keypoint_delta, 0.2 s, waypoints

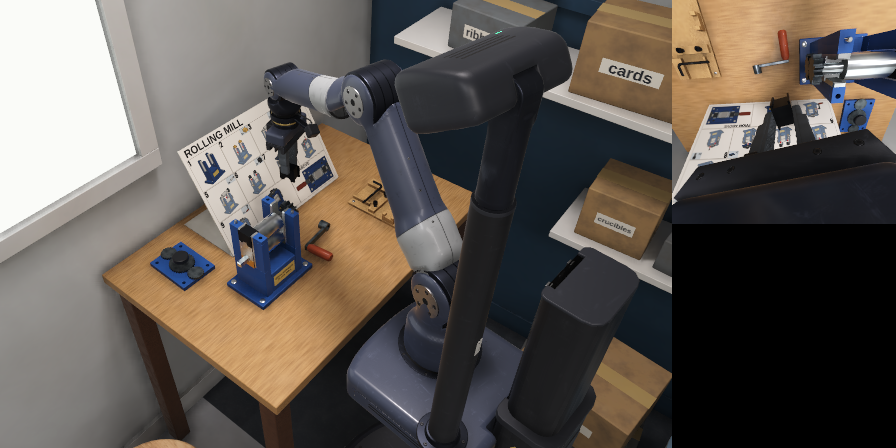R -114 928 1199, 0 100 0, -44 0 -90, 26. Base. Camera 1171, 0 68 73, 100 0 0

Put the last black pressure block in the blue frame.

R492476458499501487503501512 B500500500
